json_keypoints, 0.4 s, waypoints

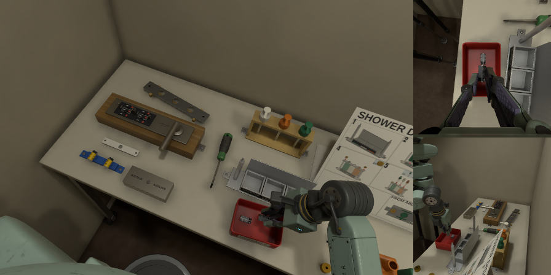R 524 -125 98, -9 30 -95, 96 28 0, 15. Base. Camera 253 -38 797, 47 23 -85, 54 -84 7
{"arm": {"points": [534.8, -161.2, 211.9, 507.4, -129.8, 98.0, 541.4, -120.0, 98.0]}, "base": [0.0, 0.0, 0.000]}

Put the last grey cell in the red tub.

{"arm": {"points": [533.4, -163.1, 202.2, 514.2, -130.3, 88.0, 533.4, -124.9, 88.0]}, "base": [0.3, -0.5, 0.001]}
